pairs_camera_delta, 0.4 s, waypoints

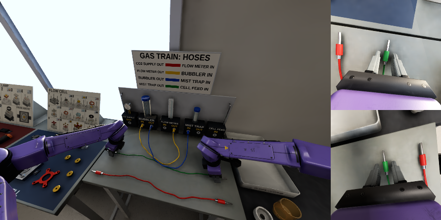R 245 315 529, 35 82 46, -23 55 -80, 33. L -299 239 639, -35 72 60, 24 -55 80, 34. Base. Camera 1426, 0 -82 -57

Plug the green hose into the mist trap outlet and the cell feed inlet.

R: position x=+0 y=+1 z=+1 rotation rx=-0.1 ry=+0.0 rz=+0.1 grip=-33 | L: position x=+0 y=+1 z=+0 rotation rx=-0.1 ry=+0.2 rz=+0.0 grip=-34 | base forward=+0 left=+0 turn_left=+0.0
